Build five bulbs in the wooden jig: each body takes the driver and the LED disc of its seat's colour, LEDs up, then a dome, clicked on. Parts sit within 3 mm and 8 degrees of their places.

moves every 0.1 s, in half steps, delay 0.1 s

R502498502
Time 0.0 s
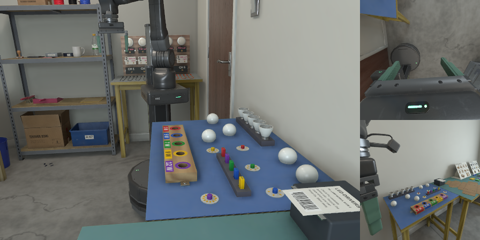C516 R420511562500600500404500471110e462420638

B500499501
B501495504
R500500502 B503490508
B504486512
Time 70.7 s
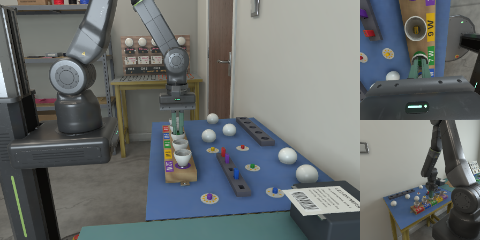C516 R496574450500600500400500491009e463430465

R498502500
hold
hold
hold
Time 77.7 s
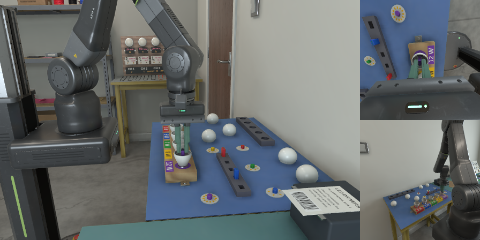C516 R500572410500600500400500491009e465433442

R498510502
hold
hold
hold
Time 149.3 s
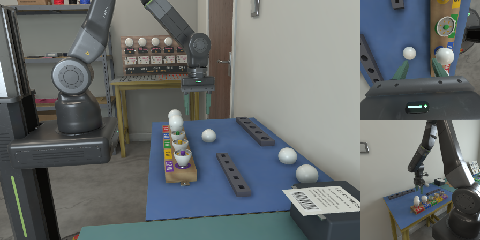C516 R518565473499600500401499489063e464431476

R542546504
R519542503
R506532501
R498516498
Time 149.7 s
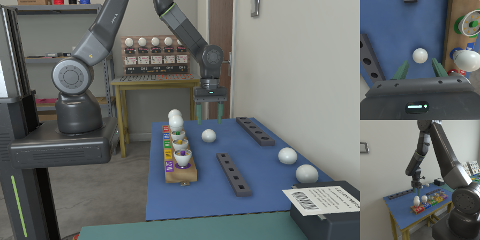C516 R524574473500600500401500489063e473437478

hold
hold
hold
R498514500
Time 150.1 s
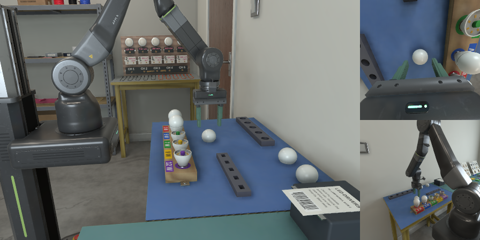C516 R524574473500600500401500489063e474438478

R498530500
R498540500
R496544501
R498536500
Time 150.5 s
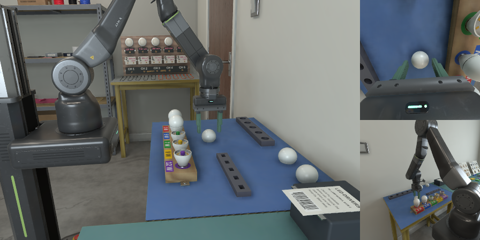C516 R524581473500600500401500489063e478441479

R498524500
R498512498
hold
hold
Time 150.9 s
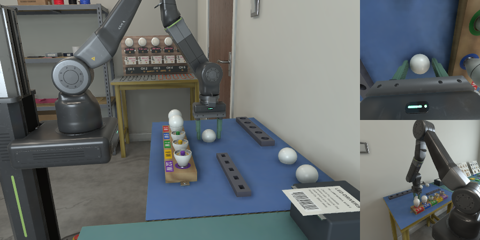C516 R523586473500600500401500489063e482445480

R498498500500500500497
R498498500500500500496
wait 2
R500500500
R500500500500500500497
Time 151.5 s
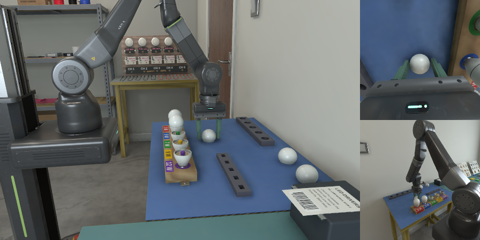C516 R523586473500600500401500489059e482445480

hold
R498498498500500500497
hold
R498498500500500500497
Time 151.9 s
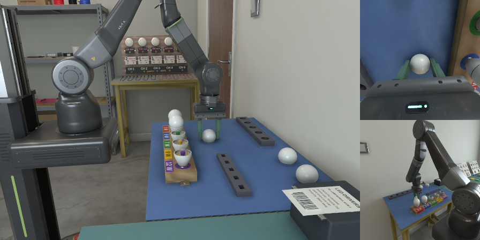C516 R523586473500600500401500489053e482445480

hold
hold
R498496498
R498480498
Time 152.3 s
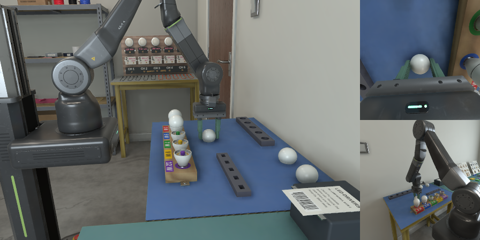C516 R523586473499600500401499489051e482445480

R493460495500500498496
R478442482500500498509
R461432467500500500490
R442436450
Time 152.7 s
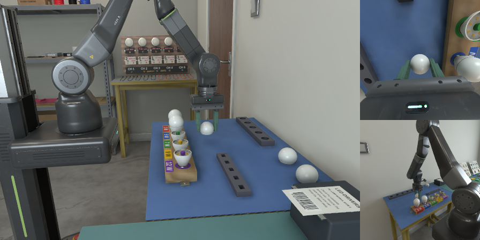C516 R519575469500600500401500489050e472436476

R430450444
R454472462
hold
R498500500
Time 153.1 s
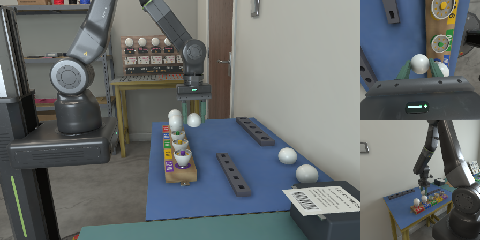C516 R510568461500600500401500489048e462430471

hold
hold
R495484497
R488472490
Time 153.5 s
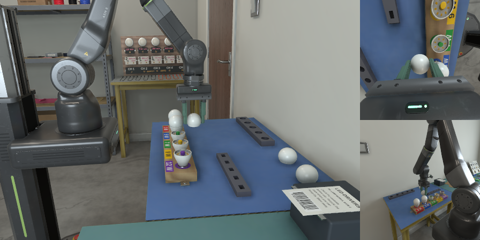C516 R509567462500600500401500489048e462430471

R469474473
R452484460
R447492455
R450498459
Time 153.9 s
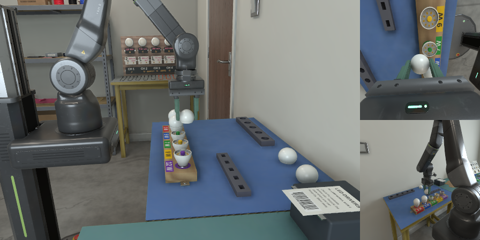C516 R501563454500600500401500489048e453425467

R467510474
R483518487
R495512495
R498504498
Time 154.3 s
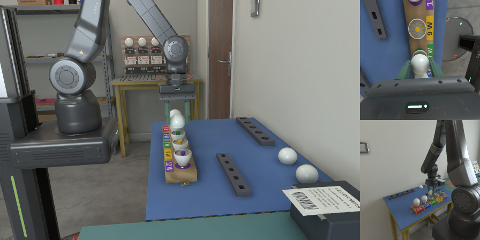C516 R496565450500600500401500489048e453425465

hold
hold
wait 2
R500508502
R500518502
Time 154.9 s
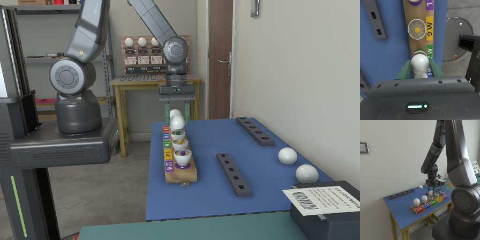C516 R496566450500600500401500489048e455426465

R500520502
R498518500
R498516500
R498512500500500500515
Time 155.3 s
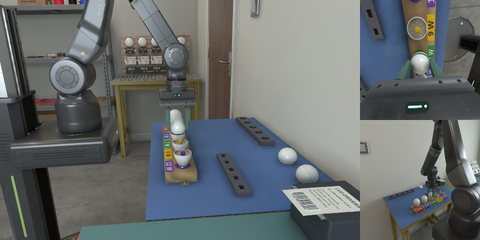C516 R496570450500600500401500489048e460428465

R500508500
hold
hold
hold
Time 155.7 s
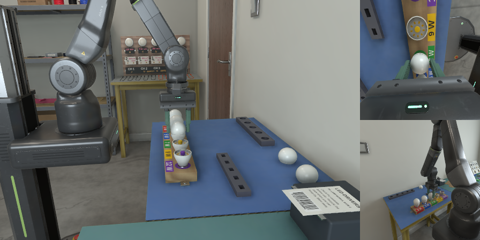C516 R496572450500600500401500489063e461429465

R498498500
R498494500
R498480500
R500462500
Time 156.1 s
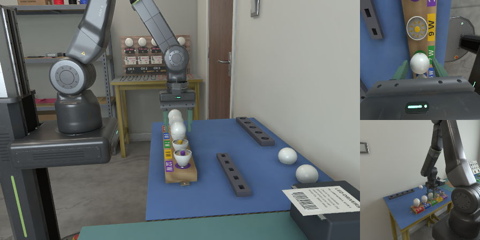C516 R496570450500600500401500489063e459428465

R504444497500498500500
R513434495500494500500
R535450491500486500500
R558474485500478500500
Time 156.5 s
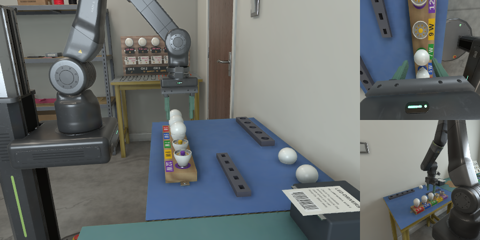C516 R500558449500600500401500484063e449424464

R581498479500472500500
R593510474500466500500
R597516474500464500500
R595516474500464498500
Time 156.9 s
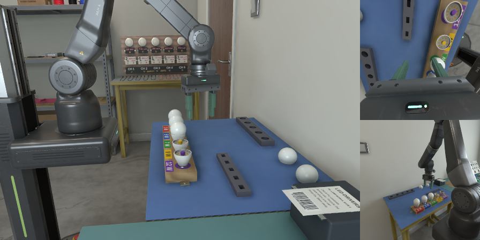C516 R520559444500600500408500460063e463430462

R595514474500466498500
R595514474500466500500
R595514474500464500500
R595514474500464498500
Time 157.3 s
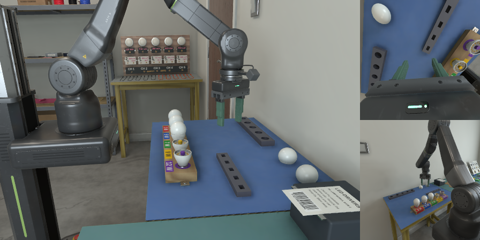C516 R541562438499600500422500437063e478440459

R595514474500464498500
R595514474500466498500
R595514474500466498500
R591514475500466498500
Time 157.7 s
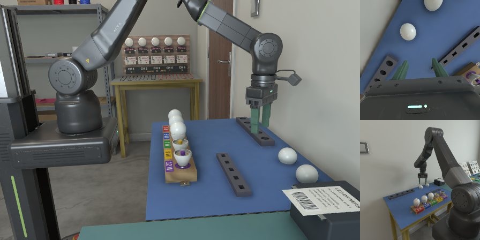C516 R563566432500600500442500418063e492453455

R579520479500470500500
R564526484500476500500
R537530491500486498500
R513530495500494498500
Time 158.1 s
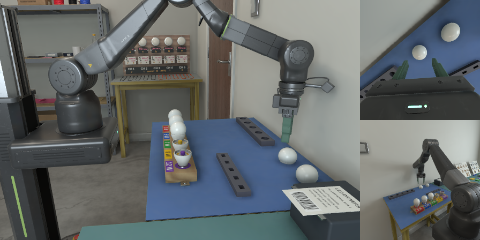C516 R577571428499600500457500410063e500464453

R502518500
hold
hold
hold
hold
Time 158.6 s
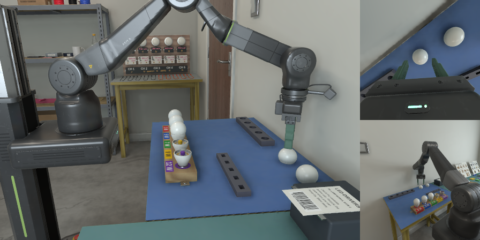C516 R578574428500600500459500409063e502467453

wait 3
R498512502
R498528502
R498540500
R496542501
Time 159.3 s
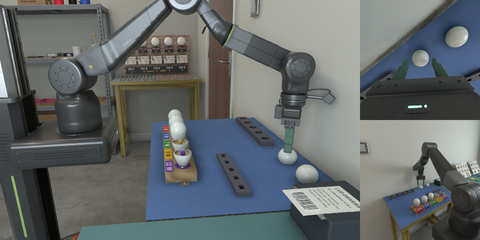C516 R578580428500600500459500409063e504470453

R496538501
R498524500
R498512500
hold
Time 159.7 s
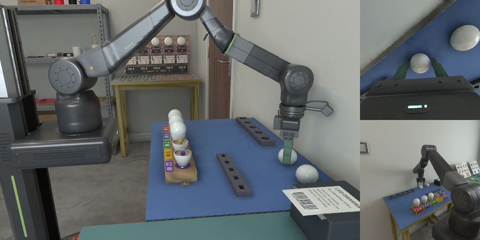C516 R577586428500600500459500409063e506473452

hold
R498498500500500498497
hold
hold
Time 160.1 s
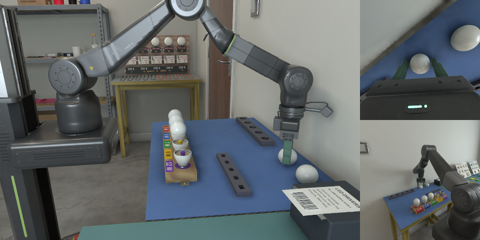C516 R577586428501600500459500409063e506473452

hold
R498498502500500500497
hold
R498498500500500500497
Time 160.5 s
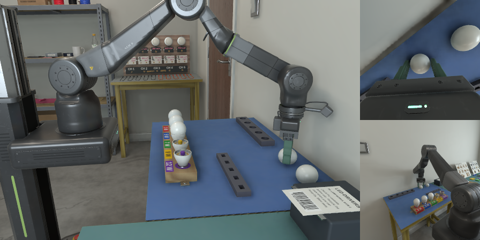C516 R577586428501600500459501409057e506473453

hold
R498498500500500500497
hold
hold
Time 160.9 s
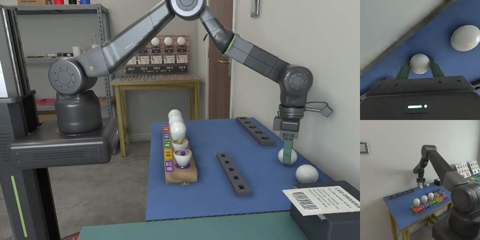C516 R577586428500600500459500409051e506473452

hold
R498494500
R496480501
R492464501
R476450502
R454444503
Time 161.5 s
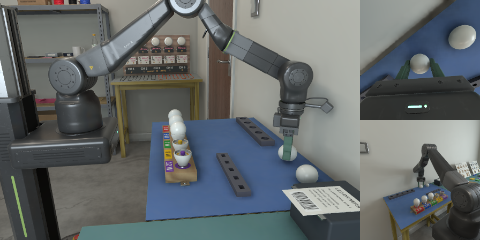C516 R577582428500600500459501409051e504471453

R427452503
R409468503
R399476503
R399478505
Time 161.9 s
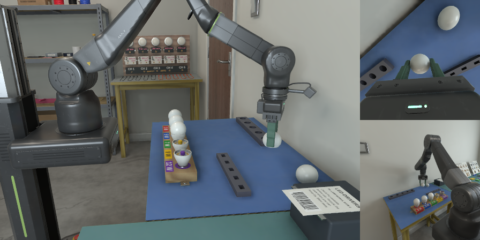C516 R562573428501600500459501409051e494456453

R399478505
R399478505
R397478503
R397478503
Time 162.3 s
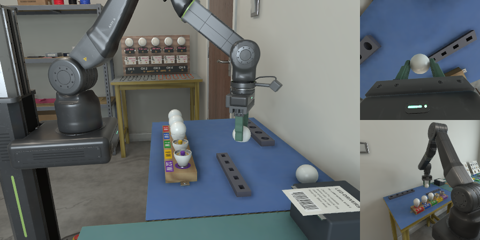C516 R538568429501600500459501409051e477440454

R399478503
R399478505
R401478504
R403480504
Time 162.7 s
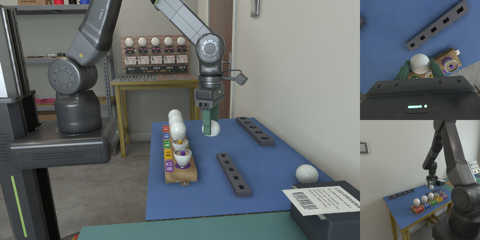C516 R515563430501600500459501409051e462430455

R417490503
R437502502
R462516501
R484524501
